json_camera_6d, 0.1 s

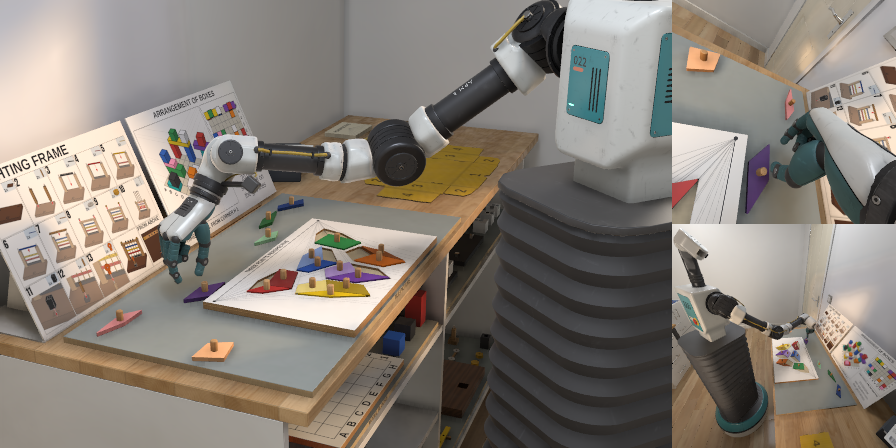R -269 89 1624, 0 94 34, -71 24 -66, 17, tips 14 24 124, 15 70 125, 6 44 74, -10 40 66, -22 39 59. Base. Camera 1567, 0 -94 -34
{"arm": {"position": [-0.269, 0.089, 1.624], "rotation": [0.700, 0.245, -0.671, -0.715, 0.242, -0.656], "gripper": 0.017, "thumb": [0.014, 0.024, 0.124], "index": [0.015, 0.070, 0.125], "middle": [0.006, 0.044, 0.074], "ring": [-0.010, 0.040, 0.066], "little": [-0.022, 0.039, 0.059]}, "base": [0.000, 0.000, 0.000]}

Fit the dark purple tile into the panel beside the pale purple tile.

{"arm": {"position": [-0.247, 0.087, 1.628], "rotation": [0.725, 0.239, -0.646, -0.689, 0.249, -0.681], "gripper": 0.017, "thumb": [0.015, 0.024, 0.124], "index": [0.015, 0.070, 0.125], "middle": [0.006, 0.044, 0.074], "ring": [-0.010, 0.040, 0.065], "little": [-0.021, 0.039, 0.059]}, "base": [0.000, 0.000, 0.000]}
